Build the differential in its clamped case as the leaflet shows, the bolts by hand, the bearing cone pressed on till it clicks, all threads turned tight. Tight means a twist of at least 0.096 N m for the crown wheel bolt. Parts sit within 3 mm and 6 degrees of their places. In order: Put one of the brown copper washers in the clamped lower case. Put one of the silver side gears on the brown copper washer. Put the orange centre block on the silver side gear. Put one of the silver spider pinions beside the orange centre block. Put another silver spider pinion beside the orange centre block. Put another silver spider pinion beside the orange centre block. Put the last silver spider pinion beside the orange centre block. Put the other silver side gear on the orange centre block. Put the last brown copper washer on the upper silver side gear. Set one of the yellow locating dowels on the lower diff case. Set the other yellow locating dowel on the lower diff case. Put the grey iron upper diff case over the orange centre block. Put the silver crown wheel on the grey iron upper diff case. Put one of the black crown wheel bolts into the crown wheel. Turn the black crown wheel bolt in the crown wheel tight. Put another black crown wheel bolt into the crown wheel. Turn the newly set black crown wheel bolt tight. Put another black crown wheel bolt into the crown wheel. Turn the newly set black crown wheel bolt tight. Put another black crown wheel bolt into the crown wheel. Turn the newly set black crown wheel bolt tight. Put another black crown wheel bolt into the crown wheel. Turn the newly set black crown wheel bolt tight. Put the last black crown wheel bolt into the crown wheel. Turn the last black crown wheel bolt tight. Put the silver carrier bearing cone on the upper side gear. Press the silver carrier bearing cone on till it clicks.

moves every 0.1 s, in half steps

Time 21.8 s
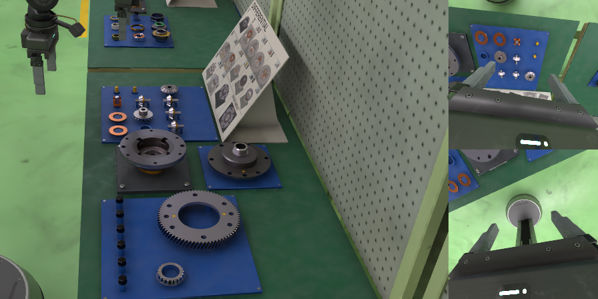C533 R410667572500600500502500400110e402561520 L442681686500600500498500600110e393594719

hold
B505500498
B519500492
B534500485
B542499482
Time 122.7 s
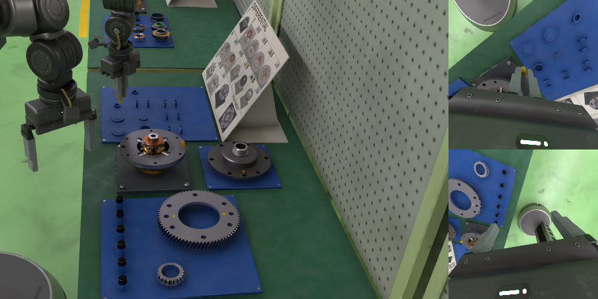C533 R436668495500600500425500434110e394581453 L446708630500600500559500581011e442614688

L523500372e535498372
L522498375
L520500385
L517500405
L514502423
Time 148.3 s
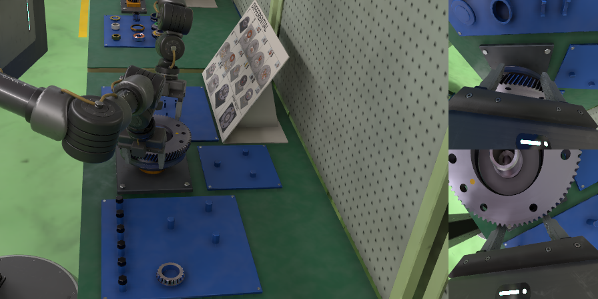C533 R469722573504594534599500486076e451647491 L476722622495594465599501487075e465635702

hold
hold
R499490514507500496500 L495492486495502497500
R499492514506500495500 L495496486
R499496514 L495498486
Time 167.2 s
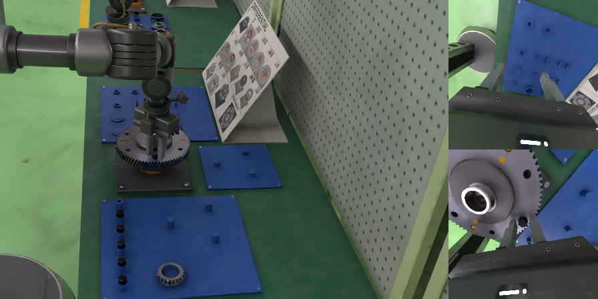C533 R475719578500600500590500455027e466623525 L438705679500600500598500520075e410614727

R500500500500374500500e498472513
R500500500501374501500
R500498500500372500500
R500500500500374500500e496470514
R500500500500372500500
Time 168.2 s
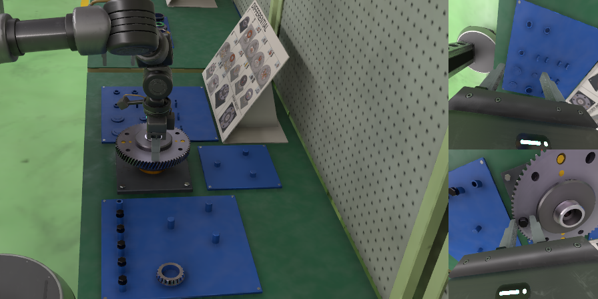C533 R475719578500600500479500598027e465612530 L438705679500600500598500520075e410614727

R500500500500372500500e500500500
R500498500500374500500e500500500
R500500500500374500500e502506496
R500500500500374500500
R500500500500374500500e500502497
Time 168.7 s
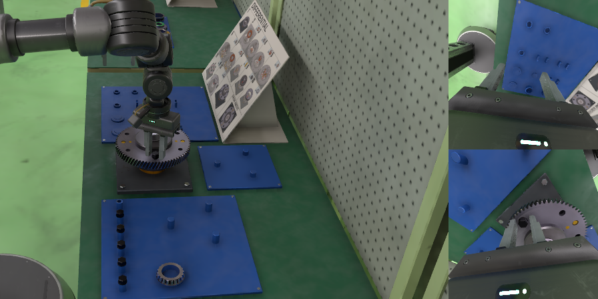C533 R475719578500600500403500523027e465612530 L438705679500600500598500520075e410614727

R500500500500374500500
R499502499500374500500e500502494
R500498500500376500500e500498500
R499500499499396501500
R500500500499420501500
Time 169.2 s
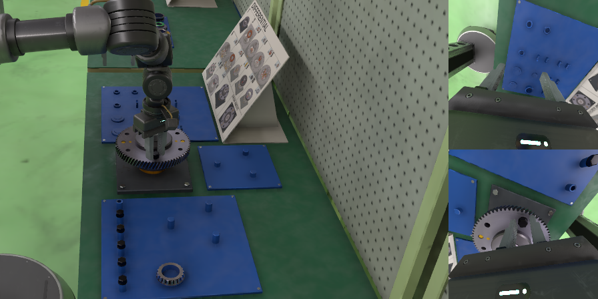C533 R475719578500600500432500426027e464611531 L438705678500600500598500520075e410614727

R500500500500450500500
R500498500500474500483
hold
R500500500500498500500
hold
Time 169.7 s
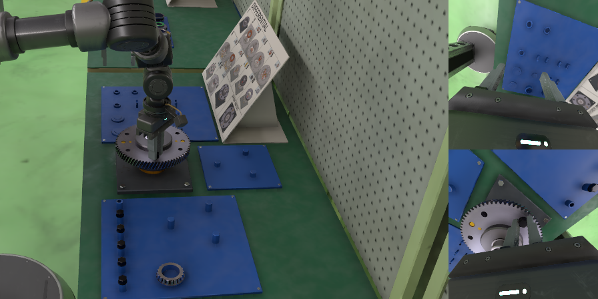C533 R475719578500600499452500412016e464610532 L438705679500600500598500520075e410614727

hold
hold
R499500499500500500493
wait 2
R499500499500550500500
R499500499500600500500
R499500499500626500500
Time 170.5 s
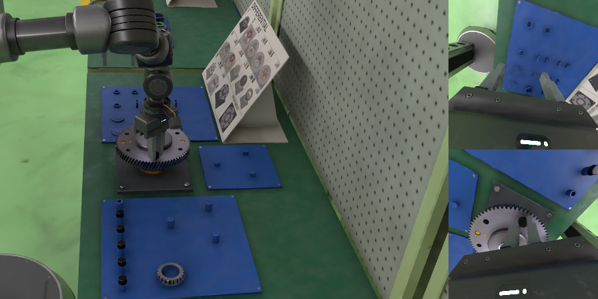C533 R475719578500600499427500432016e465612530 L438705679500600500598500520075e410614727

R499500499500628500500
R499500499500628500500
R499500499500628500500e504524483
R499500499500628500500
R499500499500628500500
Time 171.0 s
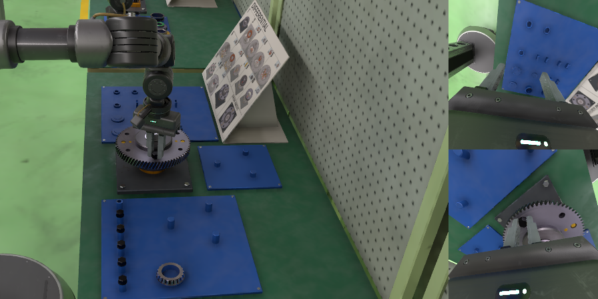C533 R475719578500600500407500538016e466619526 L438705679500600500598500520075e410614727

R499500499500626500500
R499500499500626500500e500522492
R499500499499628499500
R499500499499628499500e500514497
R499500499500628500500e500504497
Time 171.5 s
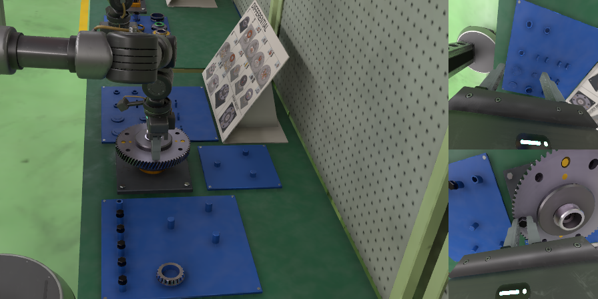C533 R475719578500600500494500600016e466625524 L438705679500600500598500520075e410614727

R499500499500626500500
R499500499500626500500e500498503 Le499500501
R499500499500626500500
R499500499500628500500e500494503 Le500502500
R499500499500628500500e500498500
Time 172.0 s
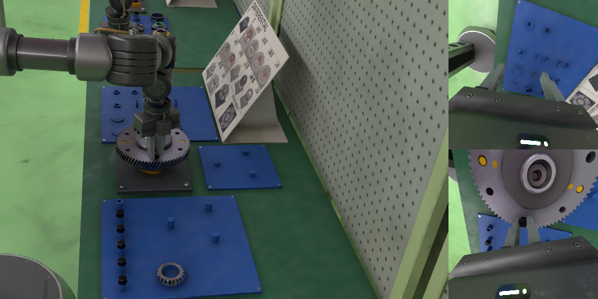C533 R475719578500600500587500549016e466625523 L438705679500600500598500520075e410614727

R499500499500626500500e500498503 Le500500500
R499500499500628500500e500500500
R499500499500626500500e500504500 Le500496497
R499500499500622500500e500496500
R499500499500604500500
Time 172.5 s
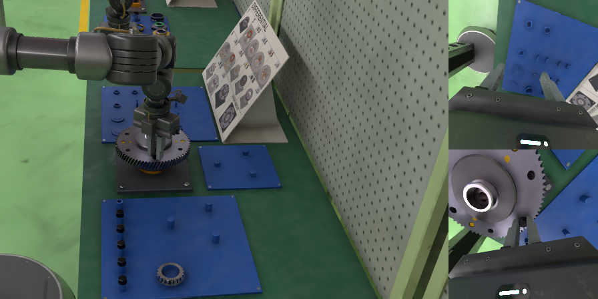C533 R475719578500600500582500443016e466625523 L438706679500600500598500520075e410614727

R499500499500580500500
R499500499500550500500
R499500499500526500511
Re501494501
Le500506503
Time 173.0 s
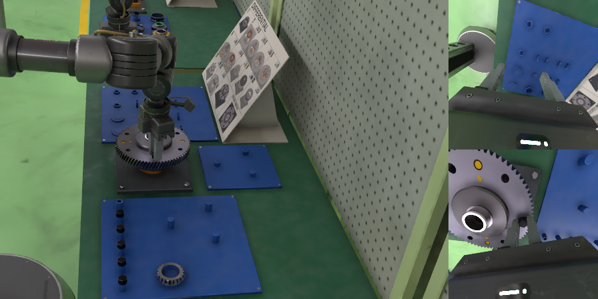C533 R475719578500600500552500414024e466626523 L438705679500600500598500520075e410614727

hold
R500502500500492500500
R501498501500450500500
R500500500500404500500e500476508
R500498500500378500500
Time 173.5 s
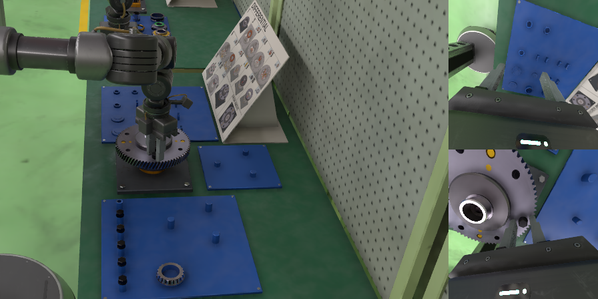C533 R475720578500600500577500436027e466624524 L438705678500600500598500520075e410615727

R500498500500374500500
R499500501500374500500
R500500500500372500500e498472513
R500500500500372500500
R500498500500372500500
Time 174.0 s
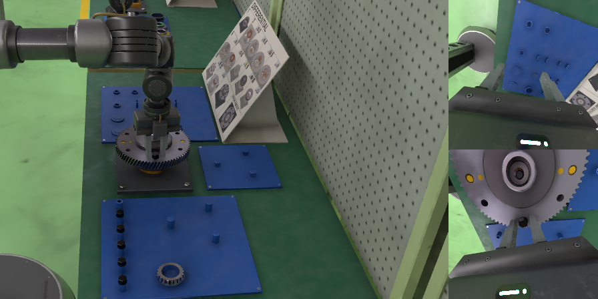C533 R475720578500600500591500542027e465618527 L438705678500600500598500520075e410615727

R499500501500374500500e496472517
R500500500500374500500
R501500499500372500500
R500498500500372500500e498492504
R500498500500374500500e500500497
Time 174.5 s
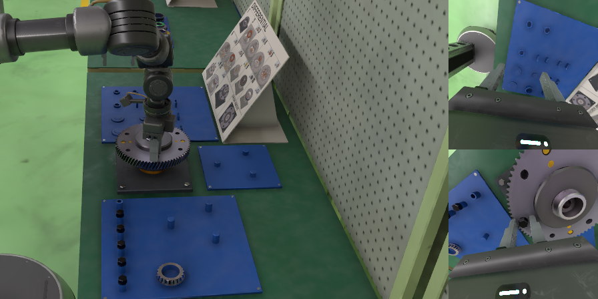C533 R475719578500600500501500600027e465612530 L438705679500600500598500520075e410615727

R499500499500374500500
R500500500500372500500e500498500
R500500500500374500500e500502497
R500500500500372500500e502508493
R500500500500372500500
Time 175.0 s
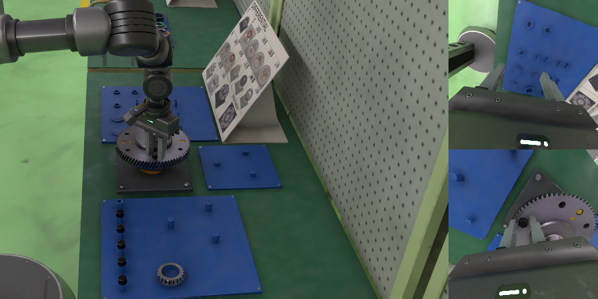C533 R475720578500600500410500544027e465612530 L438705679500600500598500520075e410615727

R500500500501374501500e500500497
R500500500500374500500
R499500499500372500500e500502497
R500498500500376500500e500500500
R500500500500396500500
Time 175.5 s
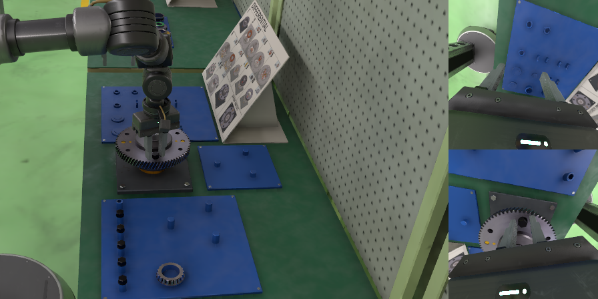C533 R475720578500600500421500439027e465612530 L438705679500600500598500520075e410615727

R500500500500420500500
R499500499500450500500
R500498500500474500483
hold
R500500500
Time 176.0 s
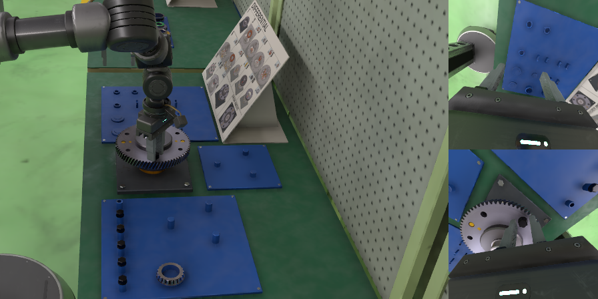C533 R475719578500600500452500412026e464610531 L438705679500600500598500520075e410615727

hold
hold
hold
R499500499500500500494
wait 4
R499500499500550500500
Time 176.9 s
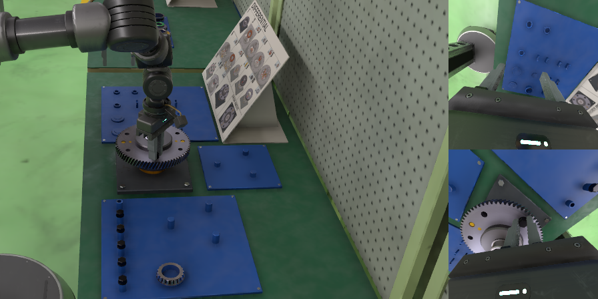C533 R475719578500600500450500413016e464610531 L438705679500600500598500520075e410615727

R499500499500600500500
R499500499500624500500
R499500499500628500500
R499500499500628500500
R499500499500628500500e504526486
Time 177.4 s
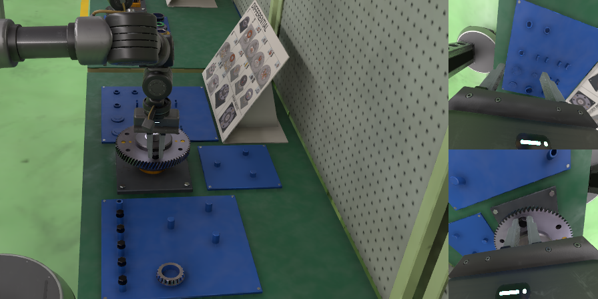C533 R475719578500600500400500504016e465617527 L438705679500600500598500520075e410615727

R499500499500628500500
R499500499500628500500
R499500499500628500500
R499500499500628500500e500524492
R499500499500628500500
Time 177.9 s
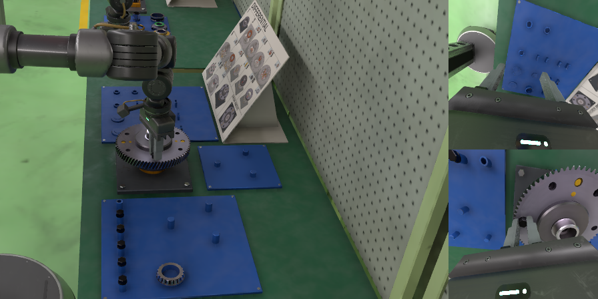C533 R475720578500600500461500592016e466624524 L438705679500600500598500520075e410615727

R499500499500626500500e500512494
R499500499500628500500e500498500
R499500499500628500500
R499500499500626500500e500498500 Le499498501
R499500499500626500500
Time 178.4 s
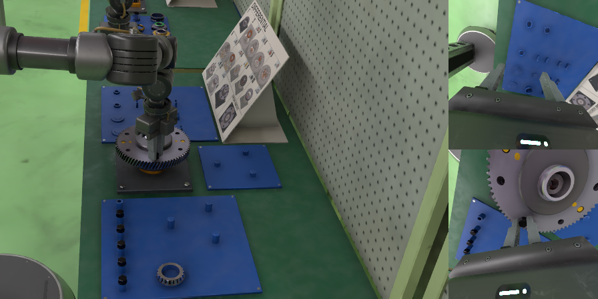C533 R475720578500600500566500575016e466625523 L438705679500600500598500520075e410614727

R499500499500628500500e500494503 Le499500501
R499500499500628500500
R499500499500626500500e500500503 Le500498500
R499500499500628500500e500498503 Le500500500
R499500499500628500500
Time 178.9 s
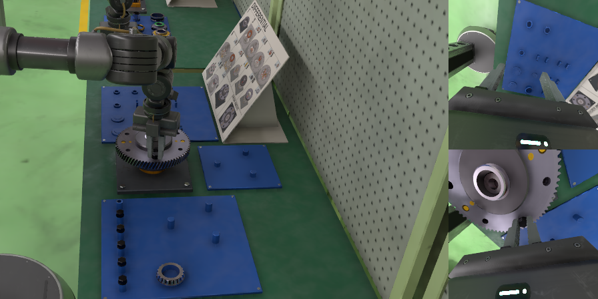C533 R475720578500600500596500472016e466625523 L438705679500600500598500520075e410614727

R499500499500622500500e500498503 Le500504500
R499500499500604500500
R499500499500580500500
R499500499500550500500
R499500499500526500511e500500500
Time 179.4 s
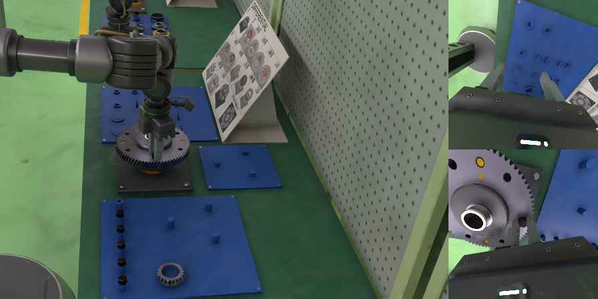C533 R475720578500600500554500416016e466627523 L438705679500600500598500520075e410615727

hold
hold
R500500500500500500500
R501500501500492500500
R501500501500450500500
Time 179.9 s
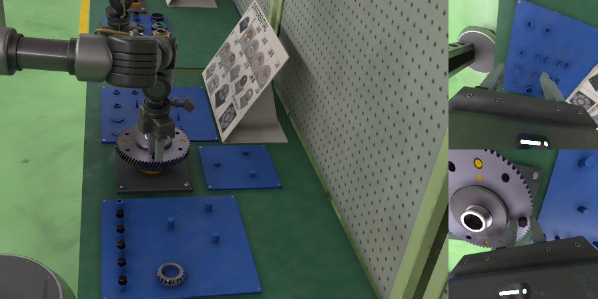C533 R475720578500600500557500418027e466626523 L438705678500600500598500520075e410615727

R500500500500404500500
R499500499500378500500e500472508
R500498500500372500500
R499498501500372500500
R499498501500374500500e498472513
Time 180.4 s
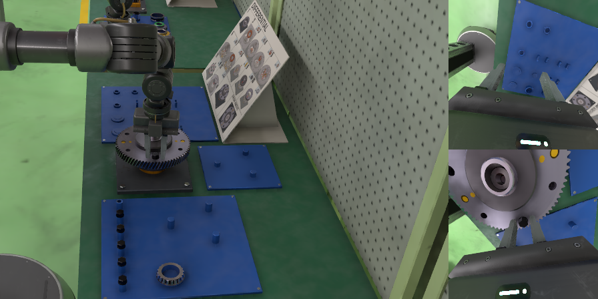C533 R475720578500600500600500510027e466621525 L438705679500600500598500520075e410615727

R500500500500374500500
R501500499500372500500
R500500500500372500500e496472517
R500500500500374500500
R500498500500374500500
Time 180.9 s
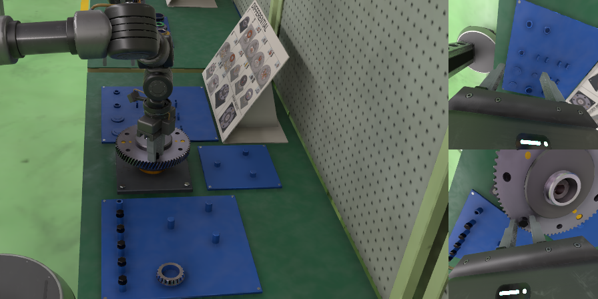C533 R475720578500600500535500594027e465614529 L438705679500600500598500520075e410615727

R499498501500372500500e498490504
R500500500500372500500e500498500
R499500499500372500500e500502497
R500500500500372500500e500500500
R500500500500374500500e500500497
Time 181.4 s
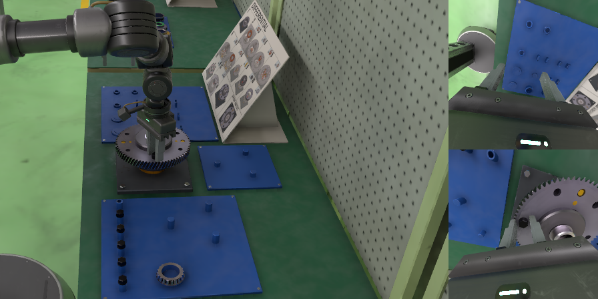C533 R475720578500600499430501571027e465613530 L438705678500600500598500520075e410615727

R500500500500374500500e500498500
R500500500501372501500e500500500
R500498500501372501500e500502497
R500500500500374500500
R499500499500374500500e500500497
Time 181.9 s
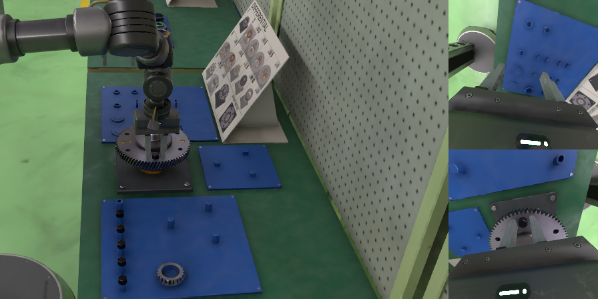C533 R475720578500600500405500468027e465612530 L438705678500600500598500520075e410615727

R500498500500378500500
R499500499500396500500
R500500500500420500500
R500500500500450500500
R501500499500474500483
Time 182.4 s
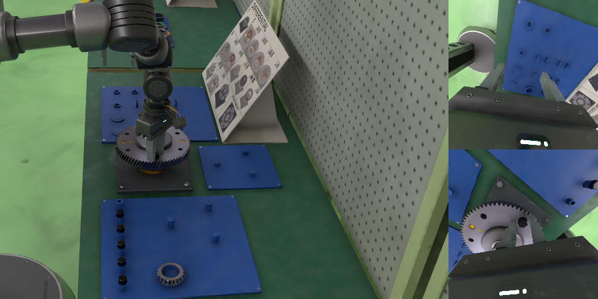C533 R475720578500600500450500413027e464610532 L438705679500600500598500520075e410615727

R500500500
hold
hold
hold
hold
R499500499500550500493
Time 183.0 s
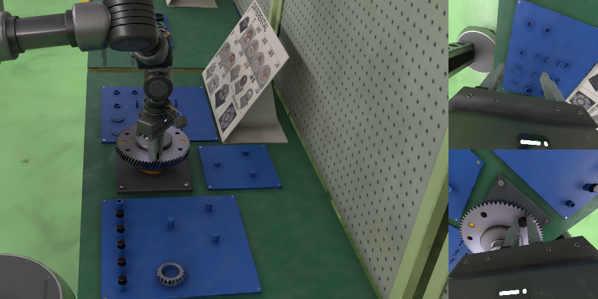C533 R475720578500600500450500413016e464610532 L438705679500600500598500520075e410615727

R499500499500600500500
R499500499500626500500
R499500499500628500500
R499500499500628500500
R499500499500628500500
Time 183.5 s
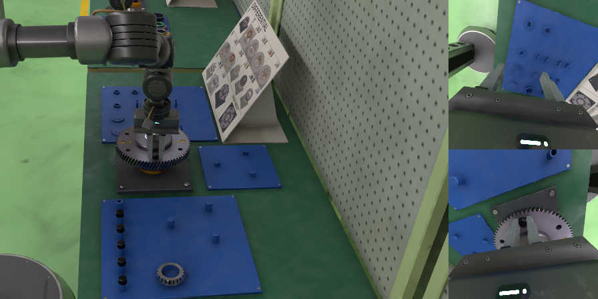C533 R475720578500600500400500504016e465617527 L438705679500600500598500520075e410615727

R499500499500628500500
R499500499500628500500
R499500499500628500500
R499500499500628500500e500524492
R499500499500626500500
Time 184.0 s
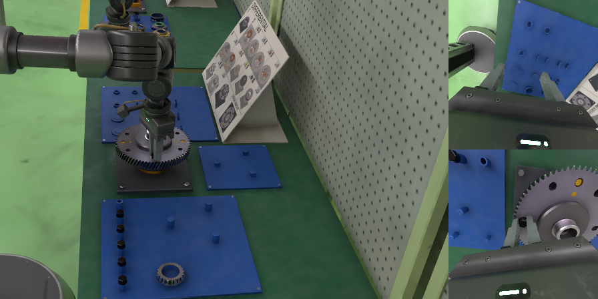C533 R475720578500600500461500592016e466624524 L438705679500600500598500520075e410615727

R499500499500626500500e500506497
R499500499500626500500e500500500
R499500499500628500500e500502500 Le501498499
R499500499500626500500e500500500 Le500498500
R499500499500626500500
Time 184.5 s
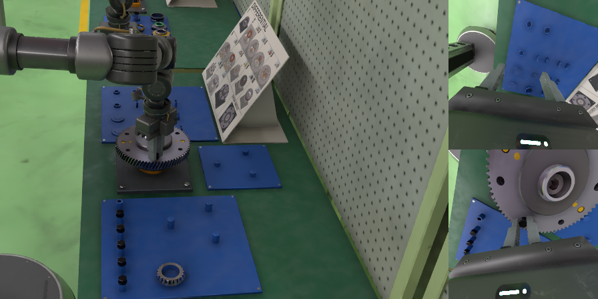C533 R475720578500600500566500575016e466625524 L438705679500600500598500520075e410615727

R499500499500628500500e500496503 Le500502500
R499500499500626500500
R499500499500626500500e500496500
R499500499500628500500e500498500 Le500502500
R499500499500628500500e500498500
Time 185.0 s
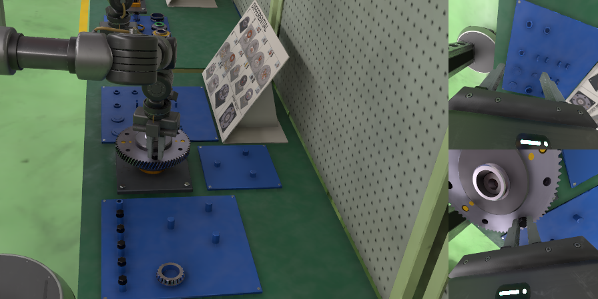C533 R475720578500600500596500472016e466625524 L438705679500600500598500520075e410615727

R499500499500624500500e500498500
R499500499500604500500
R499500499500580500500
R499500499500550500500
R499500499500524500511
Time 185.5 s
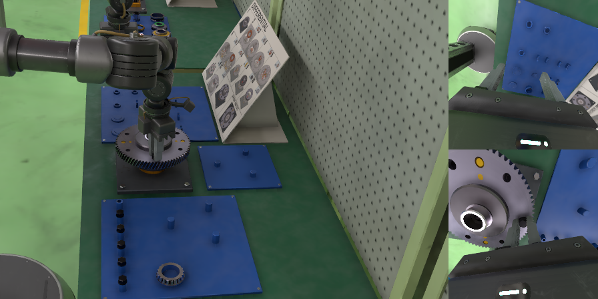C533 R475720578500600500554500416016e466627523 L438705679500600500598500520075e410615727

R499500499500510500500
hold
hold
R500500500500490500500
R500500500500448500500e500484506
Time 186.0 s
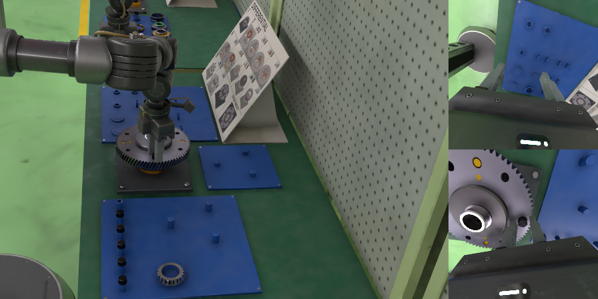C533 R475720578500600500556500417027e466627523 L438705678500600500598500520075e410615727

R501500501500404500500
R500498500500378500500
R499498501500374500500e500472508
R499500501500372500500
R500500500500372500500
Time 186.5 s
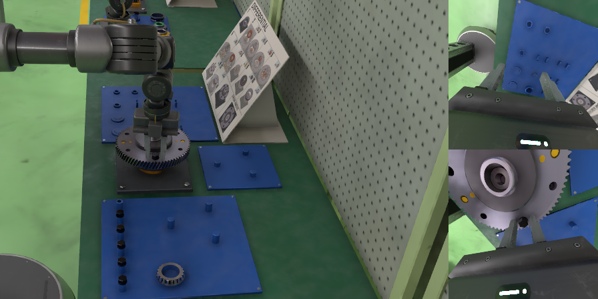C533 R475720578500600500600500510027e466621525 L438705678500600500598500520075e410615727

R500500500500374500500e498472513
R500498500500372500500
R500498500500372500500
R500500500500374500500e496474517
R500500497500374500500
